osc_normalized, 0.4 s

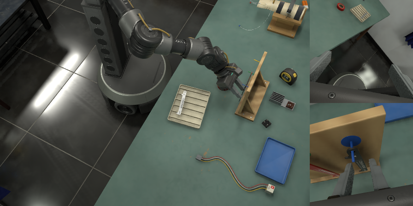R 713 -443 122, 67 -15 -73, -22 -98 0, 30. L 363 155 324, 8 -83 -55, -87 -33 37, 110. Base. Camera 611 -1161 1223, -19 46 -87, 96 28 -6

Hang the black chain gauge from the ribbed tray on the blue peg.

[-0.169, 0.038, 0.062, 0.000, 0.000, 0.000, 0.46, 0.000, 0.000, 0.000, 0.000, 0.000, 0.000, -1.00, 0.000, 0.000, 0.000]
